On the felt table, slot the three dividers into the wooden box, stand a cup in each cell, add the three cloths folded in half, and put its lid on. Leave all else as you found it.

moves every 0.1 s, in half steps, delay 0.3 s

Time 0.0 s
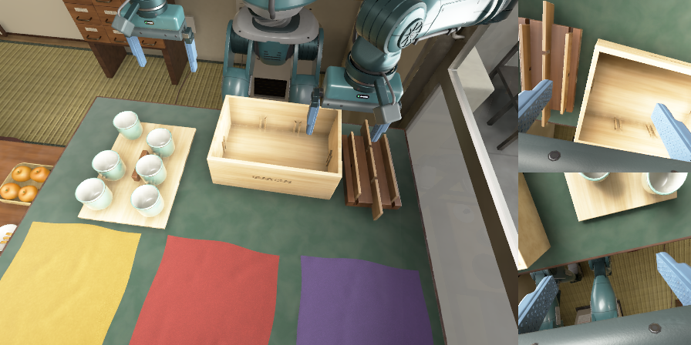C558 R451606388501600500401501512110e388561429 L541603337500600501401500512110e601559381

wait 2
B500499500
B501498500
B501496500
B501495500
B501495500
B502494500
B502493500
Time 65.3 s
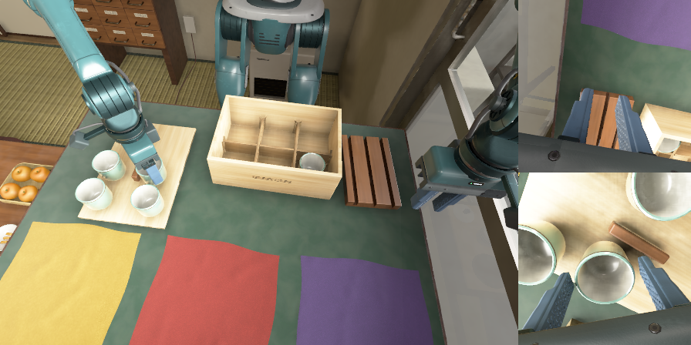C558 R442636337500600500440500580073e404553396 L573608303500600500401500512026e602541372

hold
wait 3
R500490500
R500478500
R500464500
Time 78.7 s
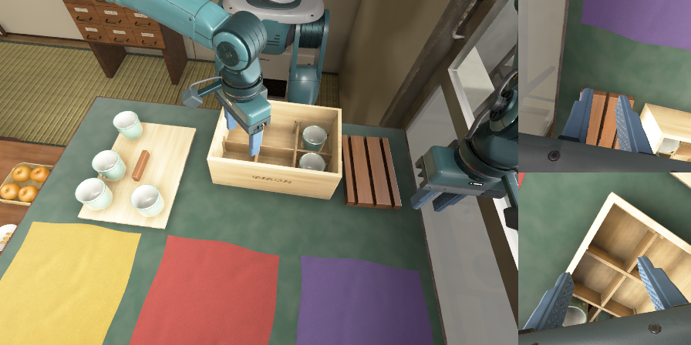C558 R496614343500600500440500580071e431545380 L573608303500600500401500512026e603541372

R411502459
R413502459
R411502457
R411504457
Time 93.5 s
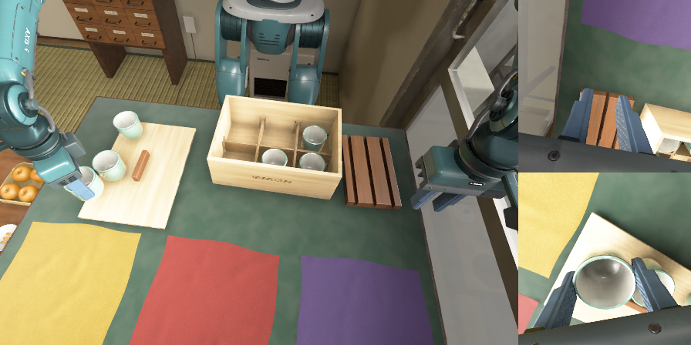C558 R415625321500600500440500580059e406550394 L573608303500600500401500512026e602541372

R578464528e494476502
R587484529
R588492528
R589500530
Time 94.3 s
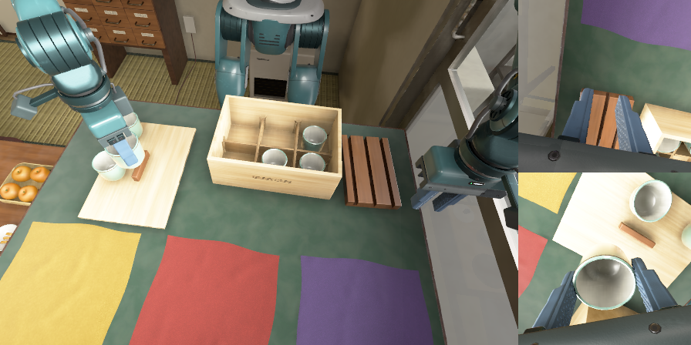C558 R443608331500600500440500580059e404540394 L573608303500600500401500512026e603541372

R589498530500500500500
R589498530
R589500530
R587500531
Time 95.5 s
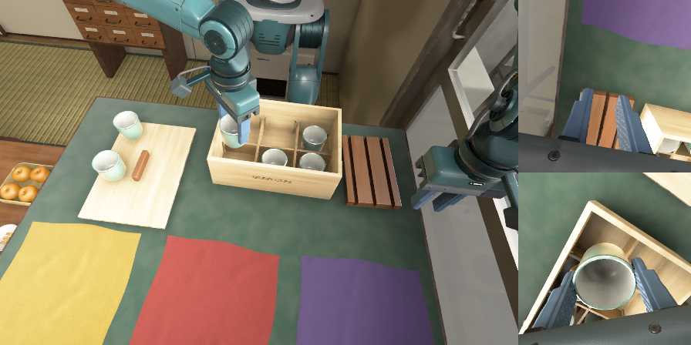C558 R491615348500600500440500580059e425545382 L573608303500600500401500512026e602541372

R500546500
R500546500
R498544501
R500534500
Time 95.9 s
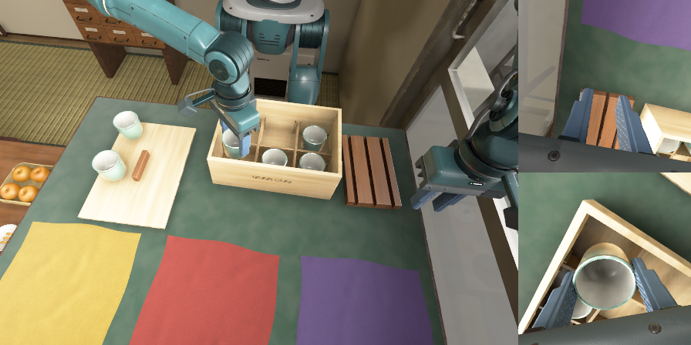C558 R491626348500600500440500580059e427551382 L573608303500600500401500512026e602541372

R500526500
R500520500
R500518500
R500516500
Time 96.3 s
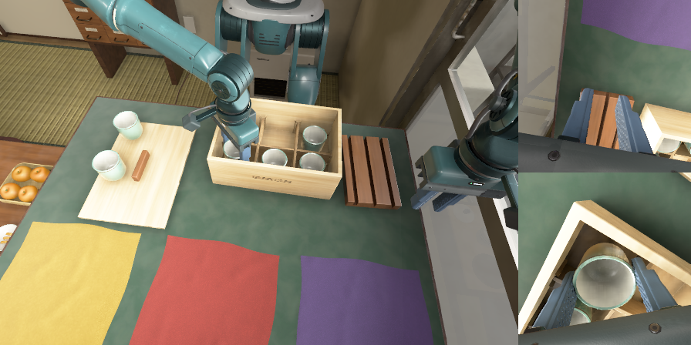C558 R491634348500600501440500580059e428555383 L573608303500600500401500512026e603541372

R500514500
R500508500
hold
hold
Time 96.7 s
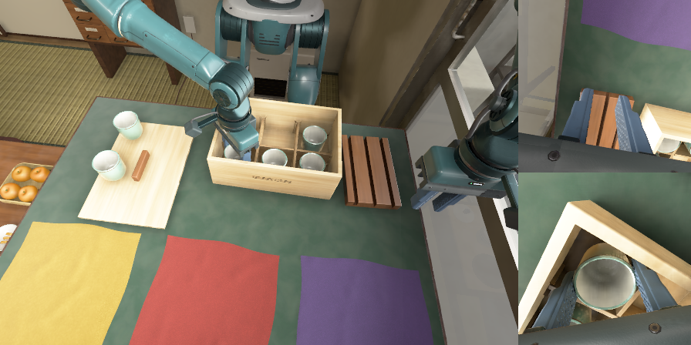C558 R491638348500600500440500580059e429558383 L573608303500600500401500512026e603541372

R500502500498500501510
R500500500498500501506
R500498500500500500500
hold
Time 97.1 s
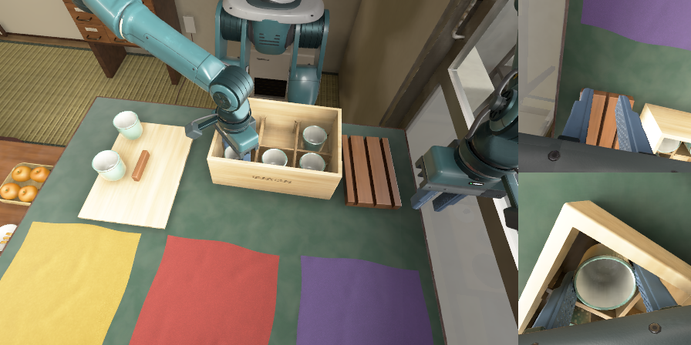C558 R491640348500600500440500580059e430558383 L573608303500600500401500512026e602541372

R499500498
hold
hold
hold
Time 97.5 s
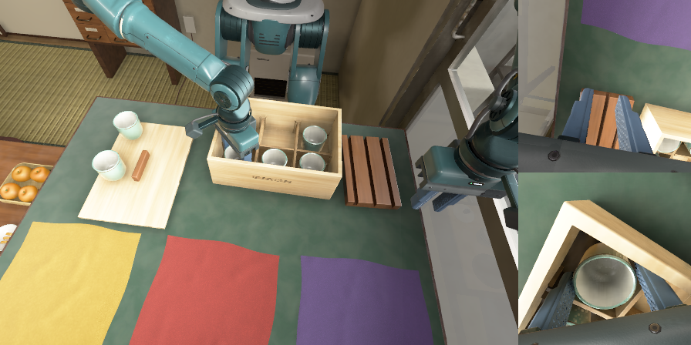C558 R491640348500600500440500580065e430558383 L573608303500600500401500512026e603541372

R501490502e499490498
R501480502e497482497
R500470500
R500468500
R500460500
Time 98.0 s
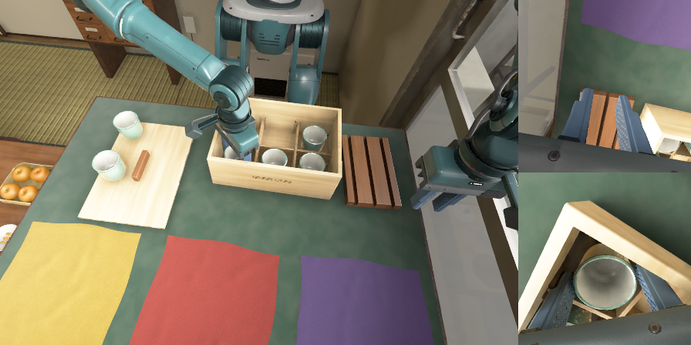C558 R491639348500600500440500580065e430557383 L573608303500600500401500512026e602541372

R500452500
R500442500
R498432501
R487428498
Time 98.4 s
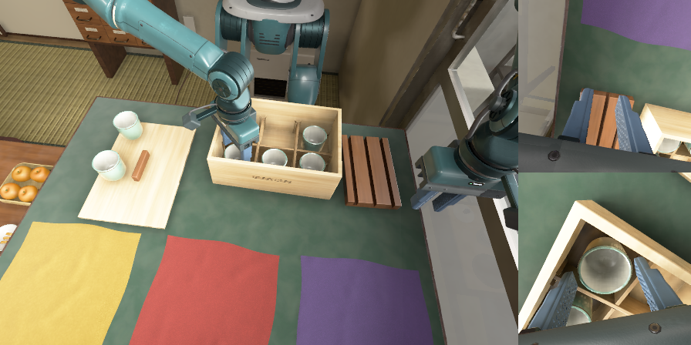C558 R491632348500600500440500580065e428553383 L573608303500600500401500512026e602541372

R471432497500500500503
R443458495
R416486491
R403502490
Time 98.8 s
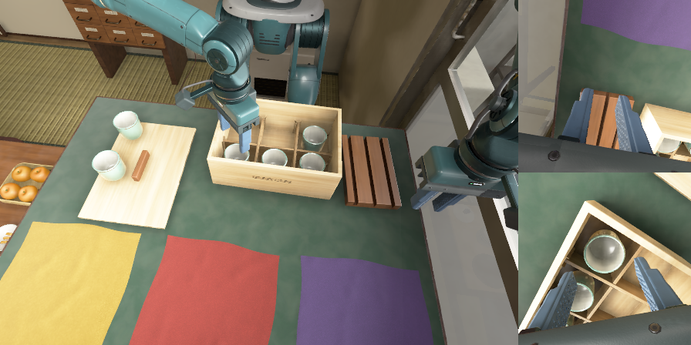C558 R490618348500600500440500580065e425546383 L573608303500600500401500512026e602541372

R401504490502500499503
R401504490
R399506491
R401506490
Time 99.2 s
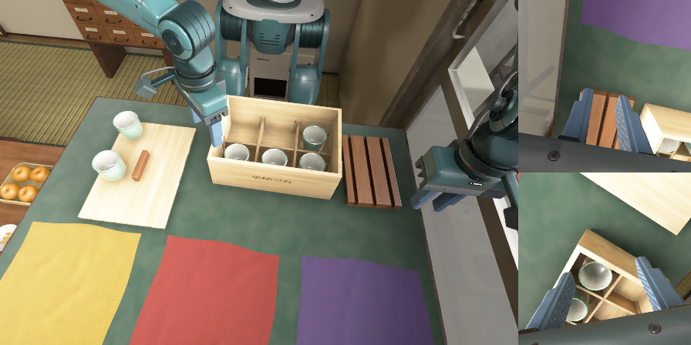C558 R475613346500600499440501580068e413543388 L573608303500600500401500512026e602541372

R403506490500500500503
R403504490
R401504490
R401504490
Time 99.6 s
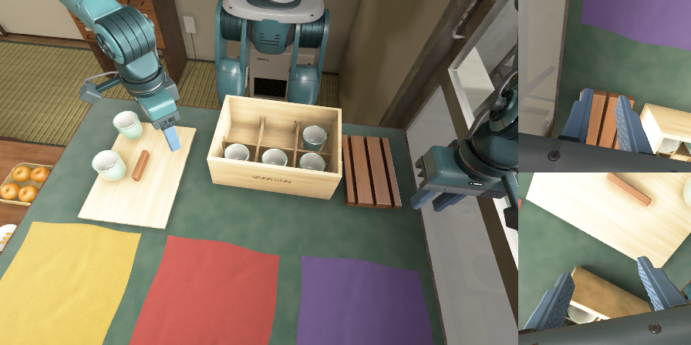C558 R454614344500600500440500580071e401542397 L573608303500600500401500512026e602541372

R406508491e476494528
R416516491
R432526492
R456542496
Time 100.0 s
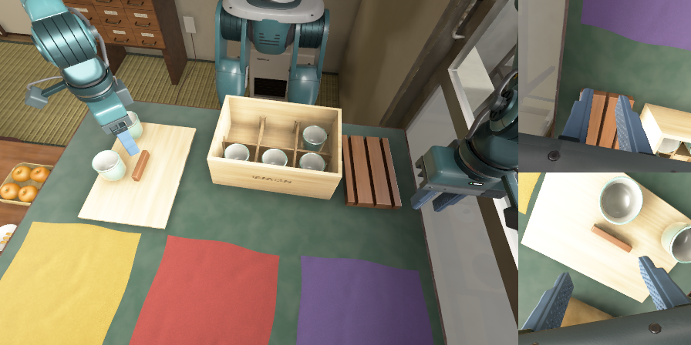C558 R433615341501600500440500580074e394543404 L573608303500600500401500512026e602541372

R478552497
R493556498
R497552499
R500540500
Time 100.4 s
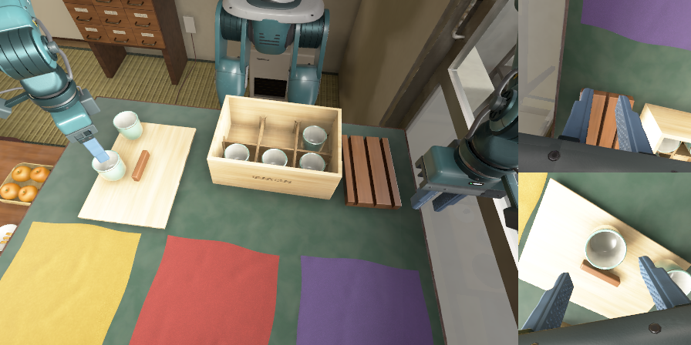C558 R418621340501600500440501580074e391544408 L573608303500600500401500512026e602541372

R500532500
R502526499
R500528500
R500524500
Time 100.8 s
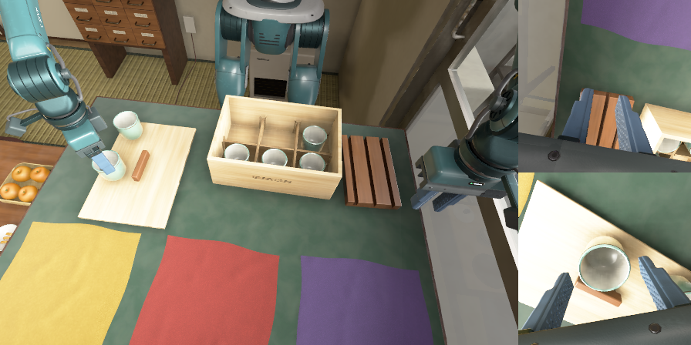C558 R417632340500600500440500580074e393549406 L573608303500600500401500512026e602541372

R500520500
hold
R500504500
hold
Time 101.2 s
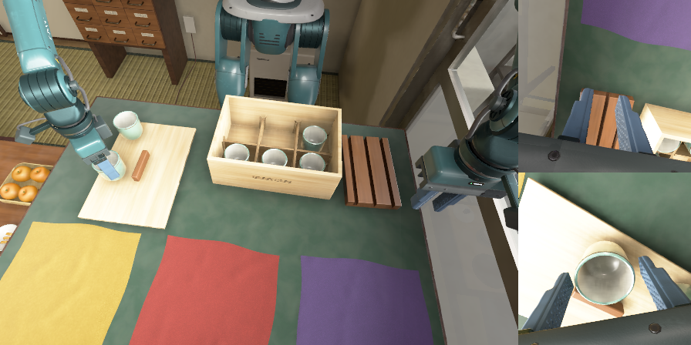C558 R417637340500600500440500580074e395551405 L573608303500600500401500512026e602541372

R500500500
R500500500500500500460
R500500500500500500460
R500500500500500500460
R500500500500500500460
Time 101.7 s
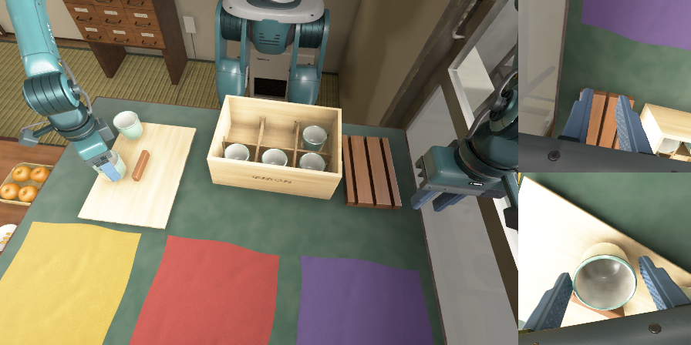C558 R417639340500600500440500580074e395552405 L573608303500600500401500512026e602541372

R500500500500500500490
R500500500500500500490
R500500500500500500490
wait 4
R500492500
R500486500
R499478498
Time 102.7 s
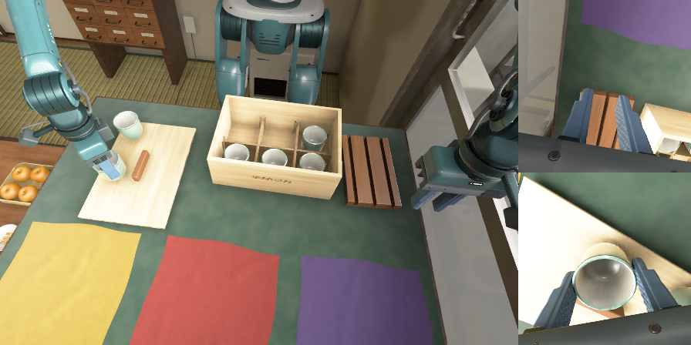C558 R417639340500600500440500580059e395552405 L573608303500600500401500512026e602541372

R500474500
R500460500
R501448502
R504436501
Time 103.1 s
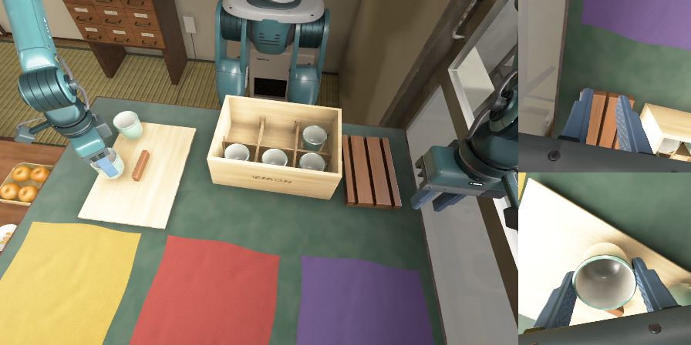C558 R417635340500600500440500580059e394551405 L573608303500600500401500512026e602541372

R510430503
R526428508
R544430512
R560440515e502468493
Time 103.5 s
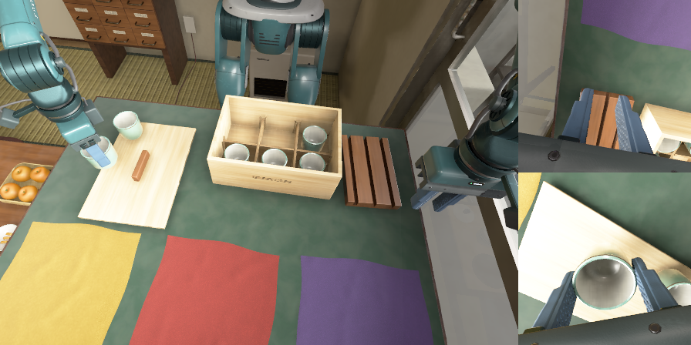C558 R418624340500600499440501580059e392546407 L573608303500600500401500512026e602541372

R572458519
R582476522
R584490521
R588498522
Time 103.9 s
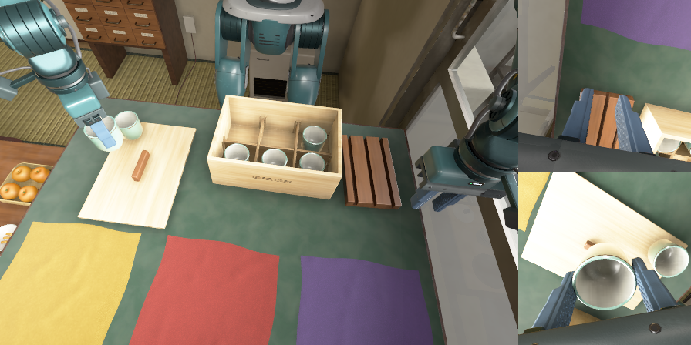C558 R428610343500600499440500580059e391540408 L573609303500600500401500512026e602541372

R589500524
R589500524
R586500523
R586500523500500500500
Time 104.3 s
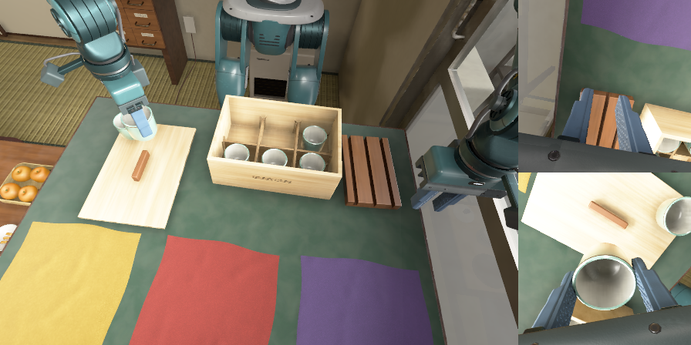C558 R446608347500600500440500580059e395539403 L573608303500600500401500512026e603541372

R586500523
R588500522
R586500523
R587500524
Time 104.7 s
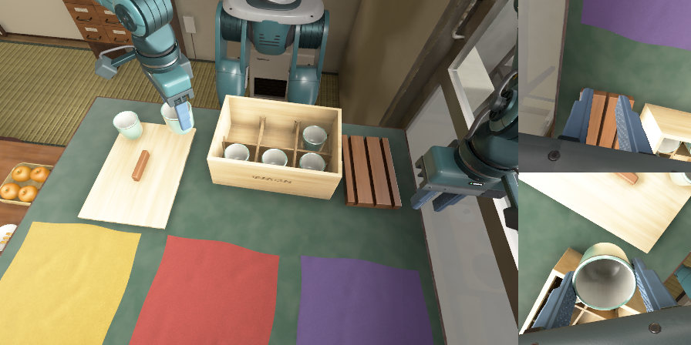C558 R465608353500600500440500580059e402540396 L573608303500600500401500512026e603542372

R589500524
R588498522
R588498522
R586500523
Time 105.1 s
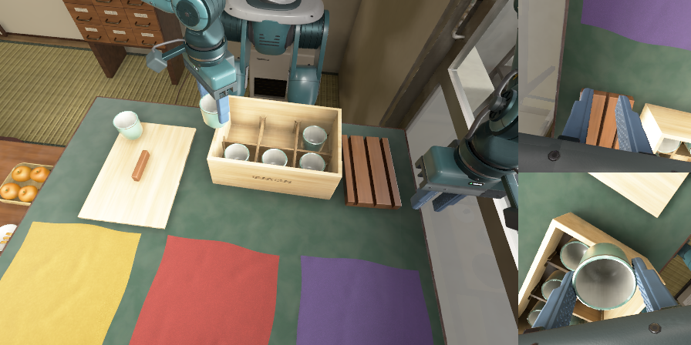C558 R481608357500600500440500580059e413541388 L573608303500600500401500512026e603542372

R586500523
R582502522
R577508520
R556526514
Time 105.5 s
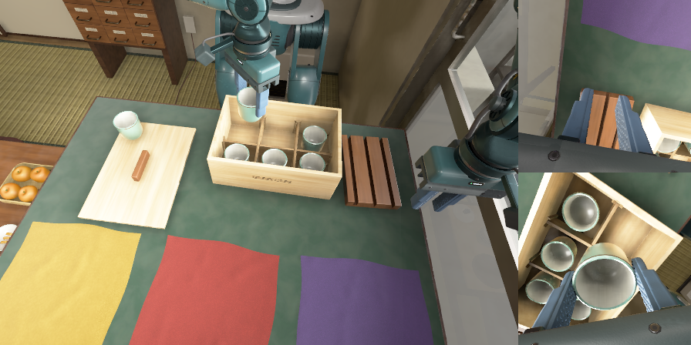C558 R502608363500600500440500580059e427542381 L573608303500600500401500512026e603542372

R533542510
R512552504
R503554501
R499550498498500501500
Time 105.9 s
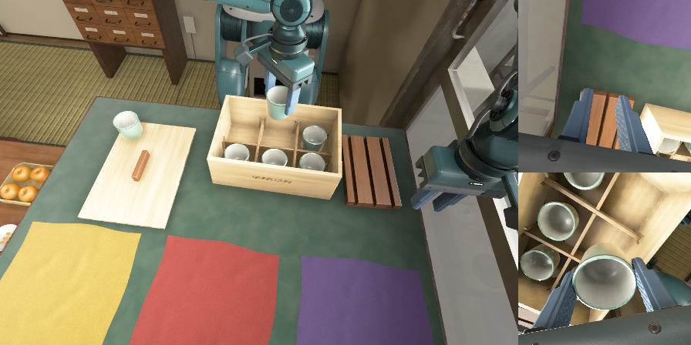C558 R516612366500600501440499580059e441544378 L573608303500600500401500512026e603542372

R500546500
R500546500
R500544500
R500542500
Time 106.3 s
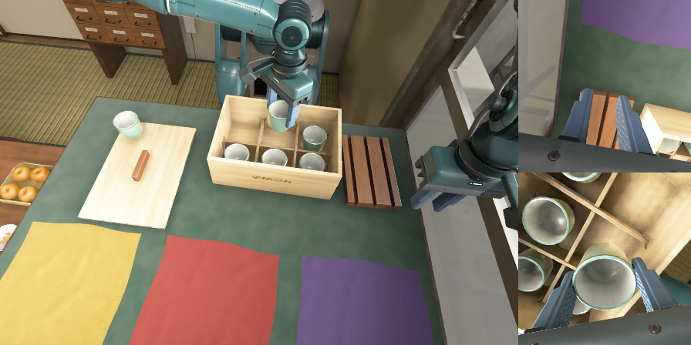C558 R517622367500600500440500580059e443550378 L573608303500600500401500512026e603542372

R500540500
R498534501
R497522499
R500518500
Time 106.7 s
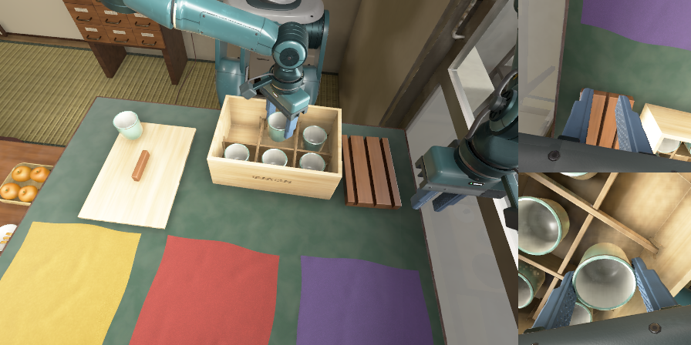C558 R517632367500600500440500580059e445555379 L573608303500600500401500512026e603542372

R500518500
R500516500
R500514500
hold
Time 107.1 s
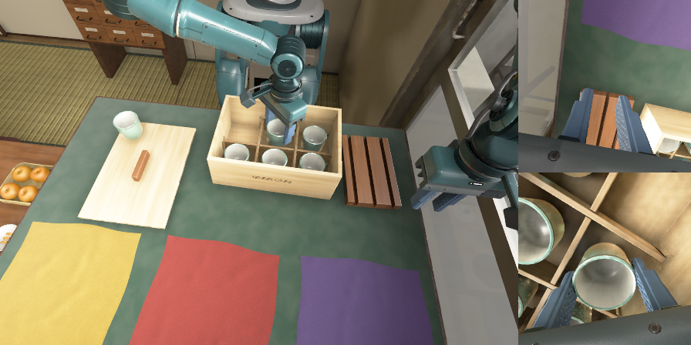C558 R517638367500600500440500580059e446558380 L573608303500600500401500512026e603542372

hold
hold
R500500500500500500510
R500500500500500500506
hold
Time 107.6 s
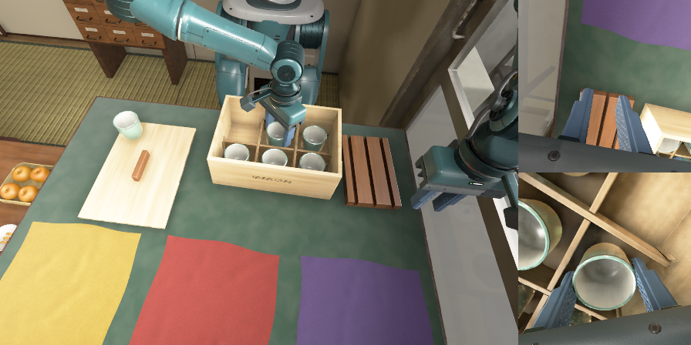C558 R517640367500600500440500580059e446560380 L573608303500600500401500512026e603542372

hold
hold
hold
hold
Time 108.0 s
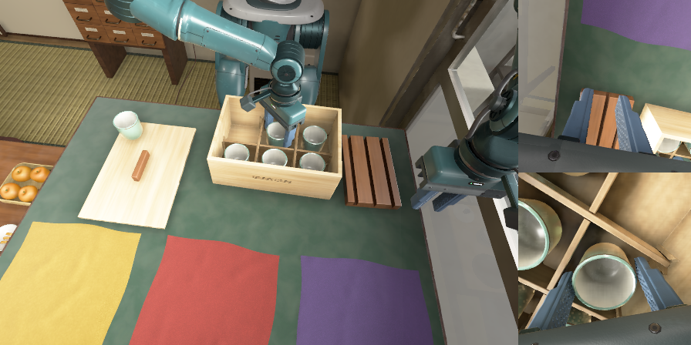C558 R517640367500600500440500580065e446560380 L573608303500600500401500512026e603542372

hold
R500490500
R500480500
R500470500
R500466500
R500460500
R500454500
R500442500
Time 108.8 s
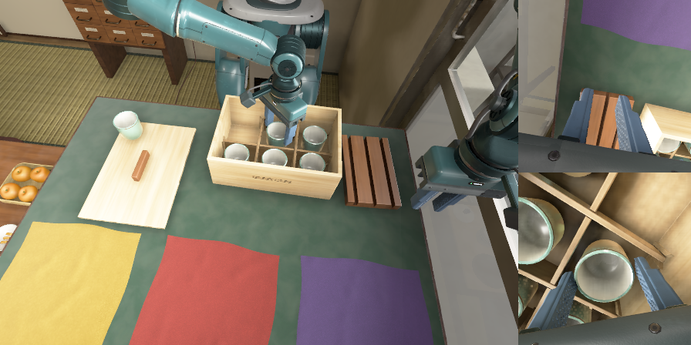C558 R517636367500600500440500580065e445558380 L573608303500600500401500512026e603542372

R500432500
R487426500
R469430502500500500503
R439456502
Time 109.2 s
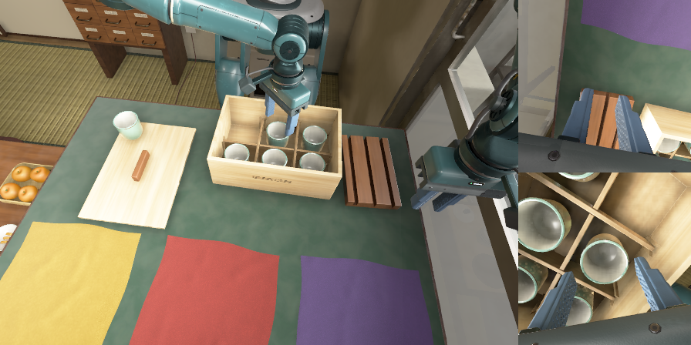C558 R516628367500600500440500580065e444553379 L573608303500600500401500512026e603542372

R415486505
R402502505
R400506506
R402506505
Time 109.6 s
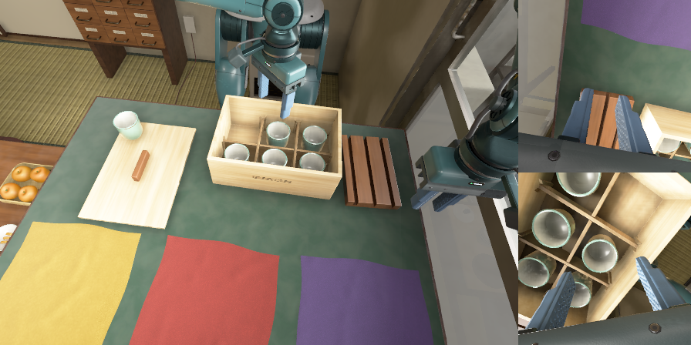C558 R510613367500600499440501580068e436545379 L573608303500600500401500512026e603542372

R402504505503500501503
R400504506
R400504506
R400504506500500500500
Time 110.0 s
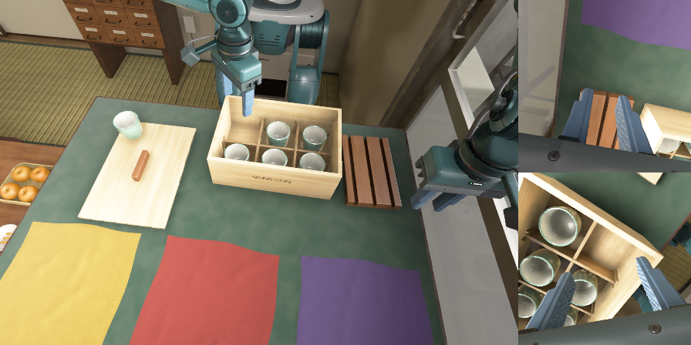C558 R489614368500600499440501580068e417544386 L573608303500600500401500512026e603542372

R402502505
R399504504
R401504503500500500503
R402504505e452488568
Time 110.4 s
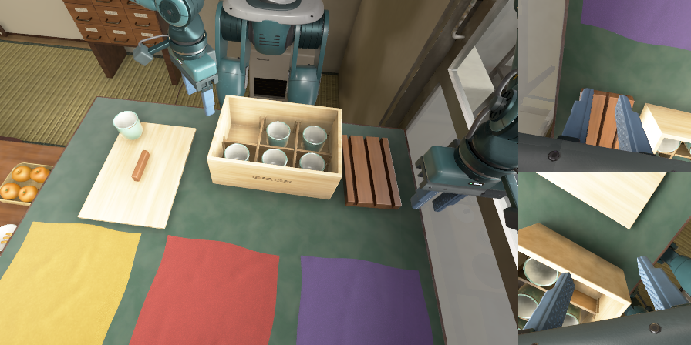C558 R468614369500600500440500580071e400543398 L573608303500600500401500512026e603542372

R401504507
R402504505
R405506506
R415514505
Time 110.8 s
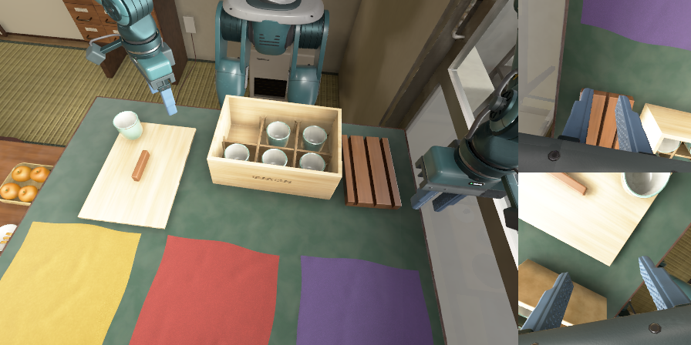C558 R447615369501600500440501580074e387541413 L573608303500600500401500512026e603542372

R431526503
R454542501
R475554500
R489556500501500502500
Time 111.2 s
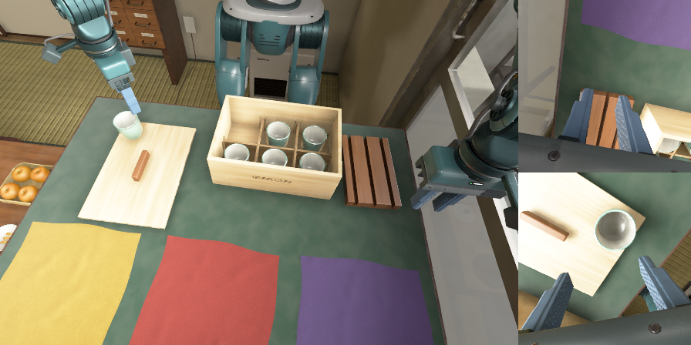C558 R427617370501600499440501580074e380541427 L573608303500600500401500512026e603542372

R497550499
R500540500e507510485
R501532502e505506490
R500526500e504506492
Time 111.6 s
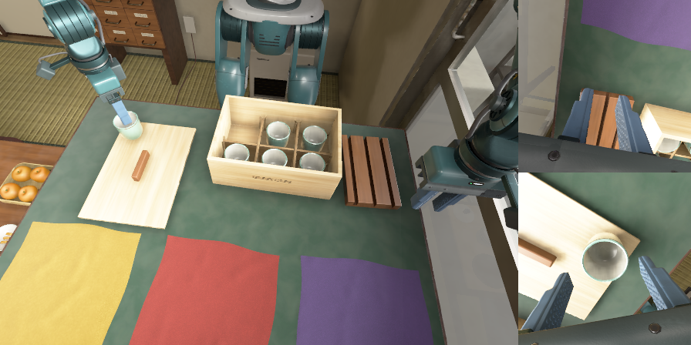C558 R420627371500600500440500580074e380544428 L573608303500600500401500512026e603542372

R500526500e504508492
R502524499
R500520500
R500512500
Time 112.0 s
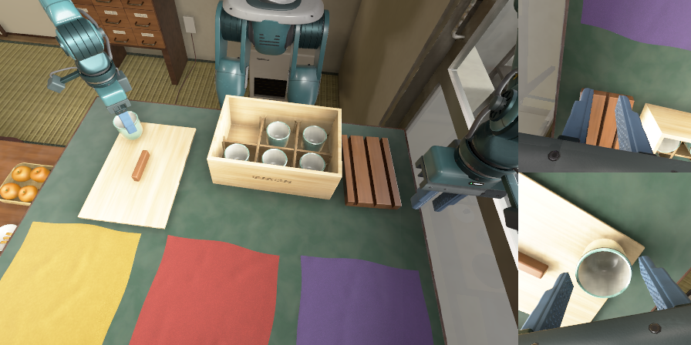C558 R420634371500600500440500580074e381546426 L573608303500600500401500512026e603542372

hold
R500500500
hold
R500500500500500500460
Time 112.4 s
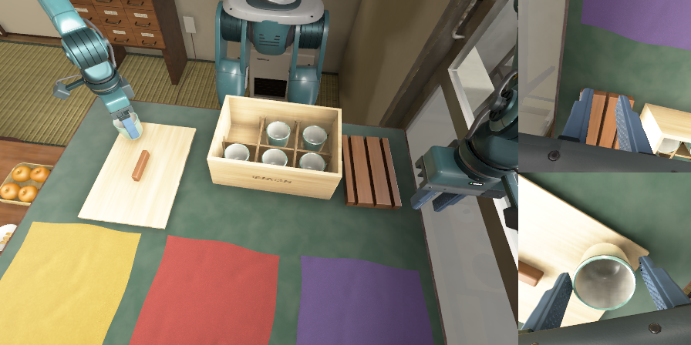C558 R421639371500600500440500580074e382547425 L573608303500600500401500512026e603542372

R500500500500500500460
R500500500500500500460
R500500500500500500460
R500500500500500500490
R500500500500500500490
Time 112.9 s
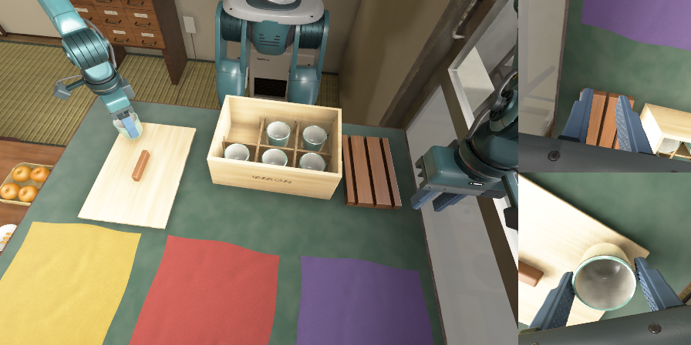C558 R421639371500600500440500580060e382547425 L573608303500600500401500512026e603542372

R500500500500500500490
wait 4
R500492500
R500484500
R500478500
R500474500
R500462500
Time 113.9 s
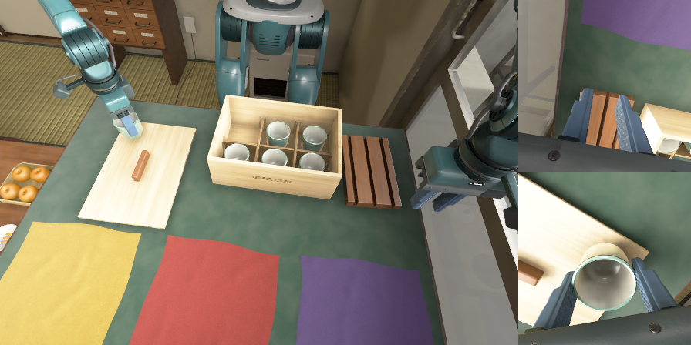C558 R421638371500600500440500580059e382547425 L573608303500600500401500512026e603542372

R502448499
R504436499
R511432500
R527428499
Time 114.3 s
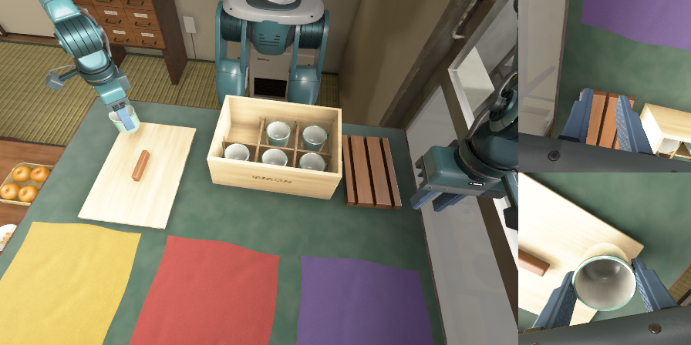C558 R420631371500600500440500580059e381545427 L573608303500600500401500512026e603542372

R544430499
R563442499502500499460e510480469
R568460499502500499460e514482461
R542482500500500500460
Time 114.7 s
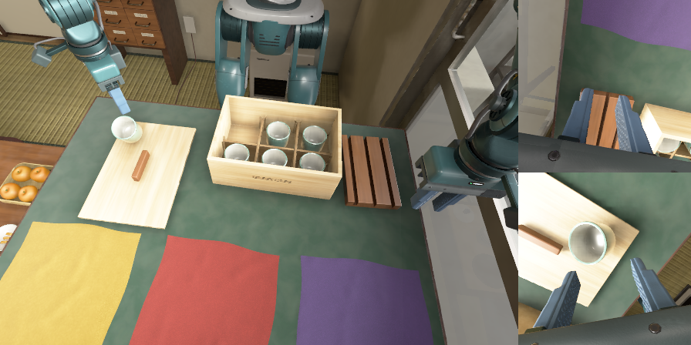C558 R424616370500600499440500580053e380541429 L573608303500600500401500512026e603542372

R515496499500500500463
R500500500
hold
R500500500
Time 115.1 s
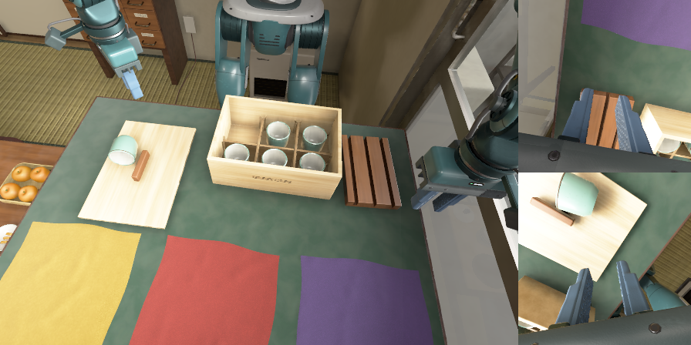C558 R435609370500600500440500580024e382538423 L573608303500600500401500512026e603541372

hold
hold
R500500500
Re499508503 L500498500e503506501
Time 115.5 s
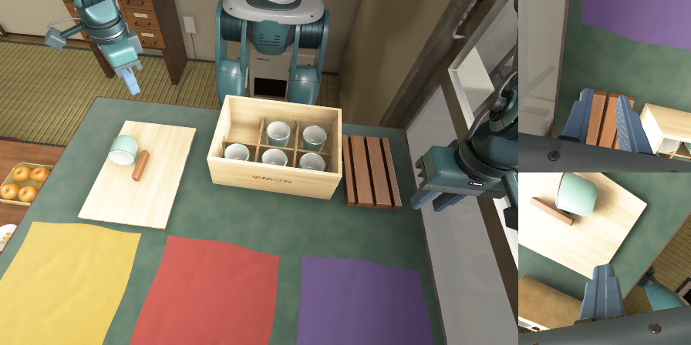C558 R435609370500600500440500580000e382538422 L573608303500600500401500512026e603542372

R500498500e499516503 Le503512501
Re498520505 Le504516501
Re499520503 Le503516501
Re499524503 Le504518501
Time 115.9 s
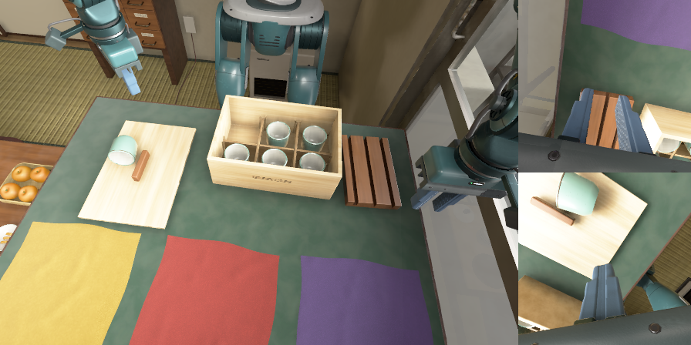C558 R435609371500600500440500580000e382538422 L573608303500600500401500512026e603542372

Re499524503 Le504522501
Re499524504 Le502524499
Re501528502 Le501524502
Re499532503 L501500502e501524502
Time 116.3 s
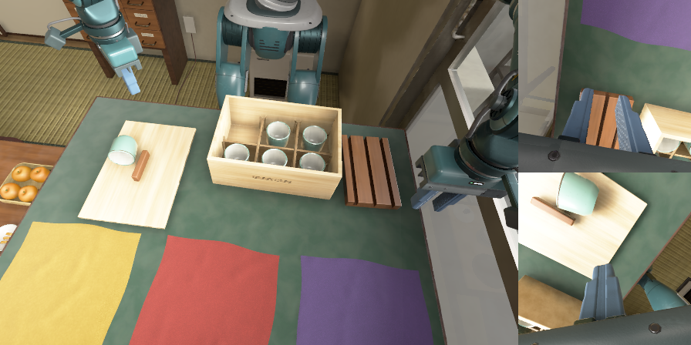C558 R435609370500600500440500580000e382543423 L573608303500600500401500512026e603545372

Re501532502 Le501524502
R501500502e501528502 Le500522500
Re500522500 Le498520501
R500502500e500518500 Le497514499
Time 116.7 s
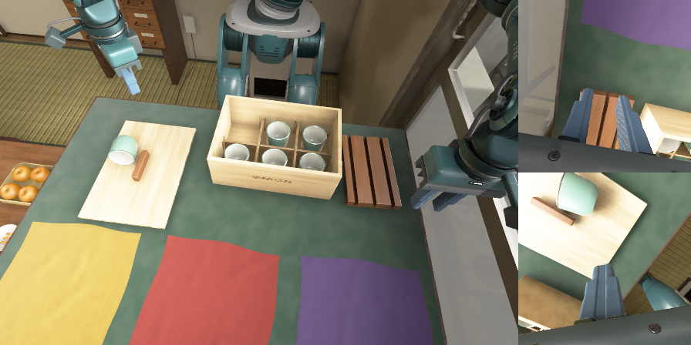C558 R435609370500600500440500580000e382549424 L573608303500600500401500512026e604551372

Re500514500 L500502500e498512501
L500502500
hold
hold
